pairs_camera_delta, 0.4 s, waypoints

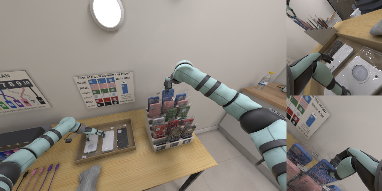R 154 -35 601, 6 74 67, -19 -65 74, 6, tips 13 26 104, 20 45 106, 6 45 105. L -332 302 674, 9 81 58, -97 20 -14, 81, tips 13 12 102, 18 -92 102, 3 -93 103. Base. Head 6 32. Camera 675, 0 -82 -57

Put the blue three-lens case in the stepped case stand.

R: position x=-10 y=+4 z=+5 rotation rx=+0.4 ry=-1.5 rz=-1.0 grip=-6 thumb thumb_x=+2 thumb_y=+13 thumb_z=-4 index index_x=-2 index_y=-6 index_z=-2 middle middle_x=-1 middle_y=-6 middle_z=-2 | L: position x=-32 y=-9 z=-18 rotation rx=-1.0 ry=-1.8 rz=+2.6 thumb thumb_x=-1 thumb_y=+2 thumb_z=-1 index index_x=+0 index_y=+0 index_z=+0 middle middle_x=+0 middle_y=+0 middle_z=+0 | base forward=+0 left=+0 turn_left=+0.0 | head pan=+0.0 tilt=+0.1
